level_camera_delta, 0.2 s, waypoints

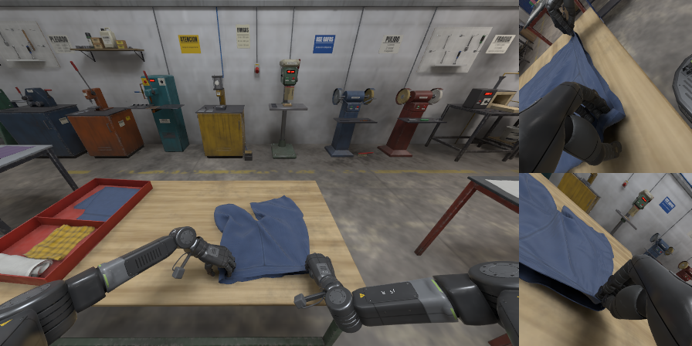R 186 651 356, -1 91 41, -6 -41 91, 0, tips 11 50 122, 22 48 125, 2 54 128, -13 47 122, -28 49 109. L -149 680 352, 1 100 0, -100 1 -1, 44, tips 15 -17 125, 21 -76 126, 4 -76 125, -13 -76 121, -28 -78 109. Base. Camera 1497, 0 54 84, 100 0 0

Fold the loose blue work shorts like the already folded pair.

R500500500500500500500t510534478i496477488m503481490r500501500l500500500 L500497500500500501499t500500500i500502499m500500501r500500500l500500500 B500500500
